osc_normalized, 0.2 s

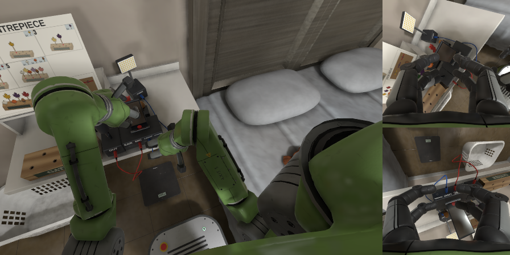R 388 -31 128, 36 33 -87, -5 94 34, 33, tips 18 -24 130, 18 25 130, -18 25 131, -18 -25 131. L 487 39 272, 61 -21 -76, -74 -49 -46, 27, tips 19 21 146, 18 -21 147, -18 -23 147, -18 22 147. Base. Camera 96 -26 674, 52 -20 -83, -36 -93 0

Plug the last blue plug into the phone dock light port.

[-0.007, -0.009, 0.015, 0.000, 0.000, 0.000, 0.47, 0.000, 0.000, 0.000, 0.000, 0.000, 0.000, 0.000, 0.000, 0.000, 0.000, 0.000, 0.000, 0.004, -0.001, -0.003, 0.000, 0.000, 0.000, 0.58, 0.000, 0.000, 0.000, 0.000, 0.000, 0.000, 0.000, 0.000, 0.000, 0.000, 0.000, 0.000, 0.000, 0.000, 0.000]
